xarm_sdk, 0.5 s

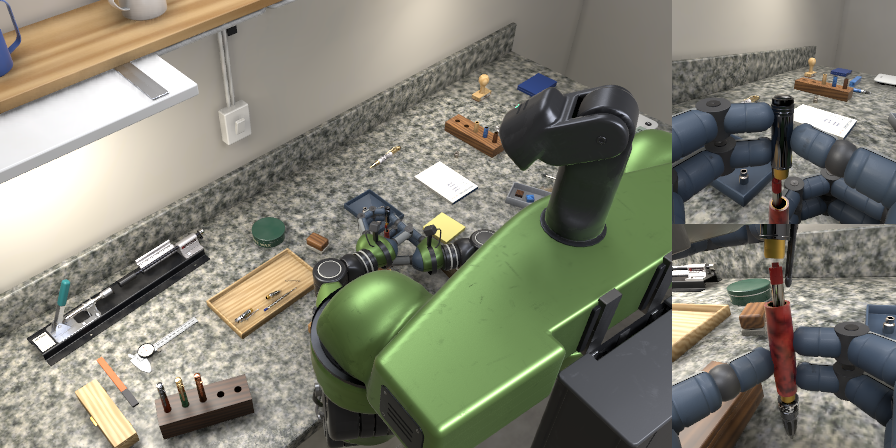R 614 -215 61, 89 46 -5, 46 -89 0, 9, tips 0 -13 129, 12 13 130, -12 12 130. L 616 -229 139, 64 -77 6, -77 -64 -1, 8, tips 0 12 129, 12 -14 130, -12 -12 131. Base. Camera -263 502 1206, 60 -40 -70, -56 -83 -1
right.set_servo_cartesian([613.8, -214.9, 60.8, -176.0, -87.1, 23.2])
right.set_gripper_position(59)
right.move_thumb(0.0, -13.3, 129.1)
right.move_index(11.5, 12.7, 130.4)
right.move_middle(-11.5, 12.5, 130.1)
left.set_servo_cartesian([615.9, -228.6, 139.3, -12.7, -86.2, 142.3])
left.set_gripper_position(54)
left.move_thumb(0.0, 12.0, 128.8)
left.move_index(11.5, -14.1, 130.3)
left.move_middle(-11.5, -12.1, 130.8)
base.move(0.0, 0.0, 0.0)

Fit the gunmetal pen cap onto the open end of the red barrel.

right.set_servo_cartesian([613.8, -215.0, 60.8, -176.5, -87.1, 23.7])
right.set_gripper_position(0)
right.move_thumb(0.0, -8.7, 126.6)
right.move_index(11.5, 8.9, 128.1)
right.move_middle(-11.5, 9.2, 129.1)
left.set_servo_cartesian([617.6, -224.9, 138.6, -12.5, -86.2, 142.1])
left.set_gripper_position(0)
left.move_thumb(0.0, 9.4, 127.3)
left.move_index(11.5, -11.7, 129.1)
left.move_middle(-11.5, -10.3, 130.4)
base.move(0.0, 0.1, 0.0)
